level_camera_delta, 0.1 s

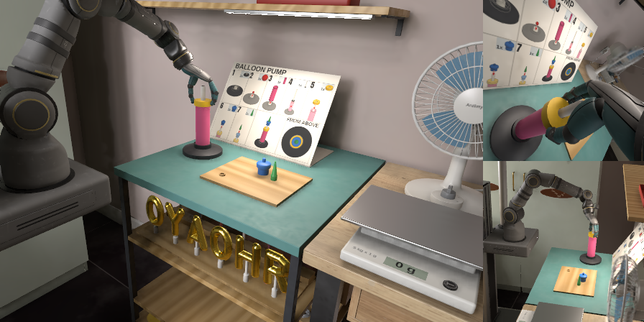R -113 246 1084, -1 100 0, 100 1 -9, 49, tips 12 13 104, 18 76 107, 3 73 105. Base. Camera 1300, 2 38 93, 100 -5 0

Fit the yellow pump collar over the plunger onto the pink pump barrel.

R507500499500525500484t502518497i500495500m500488498 B500500500
